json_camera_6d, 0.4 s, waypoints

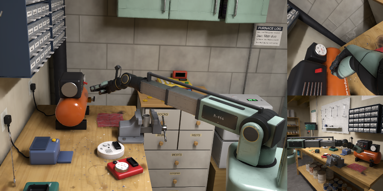R -279 -37 1701, -97 23 -6, -4 10 99, 0, tips 15 42 123, 24 50 125, 7 50 125, -10 41 60. Camera 738, 5 -94 -33
{"arm": {"position": [-0.279, -0.037, 1.701], "rotation": [-0.230, -0.969, 0.090, -0.041, 0.102, 0.994], "gripper": 0.000, "thumb": [0.015, 0.042, 0.123], "index": [0.024, 0.050, 0.125], "middle": [0.007, 0.050, 0.125], "ring": [-0.010, 0.041, 0.060]}}

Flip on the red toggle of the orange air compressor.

{"arm": {"position": [-0.308, -0.046, 1.694], "rotation": [-0.230, -0.969, 0.090, -0.040, 0.102, 0.994], "gripper": 0.000, "thumb": [0.016, 0.044, 0.123], "index": [0.023, 0.049, 0.125], "middle": [0.005, 0.050, 0.124], "ring": [-0.010, 0.042, 0.060]}}
